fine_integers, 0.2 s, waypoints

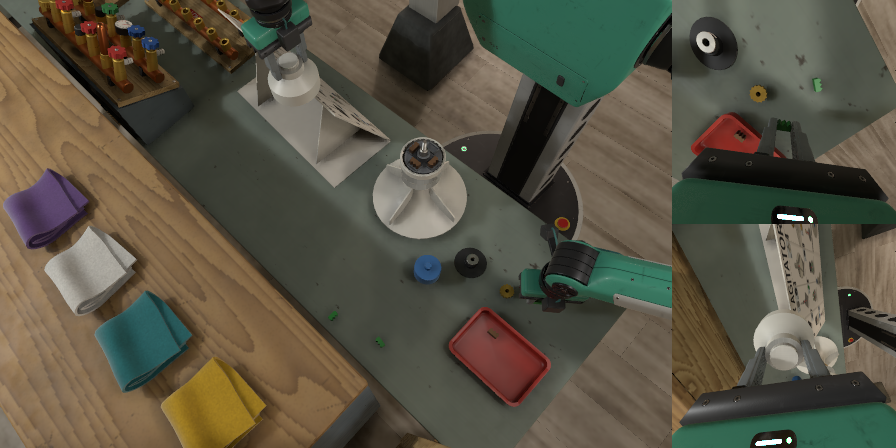R 446 -311 363, -1 1 -100, -100 8 1, 51. L 372 296 72, -1 0 -100, -64 77 0, 21. Camera 757 266 1076, -19 -35 -92, -72 68 -11
44618,-31117,36252,21315,-23028,-169,5118,37236,29592,7196,10617,-29512,-11,2069

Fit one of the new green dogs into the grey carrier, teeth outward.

44616,-31111,36296,21328,-23017,-165,4129,36526,24694,10549,9219,-29977,-18,0
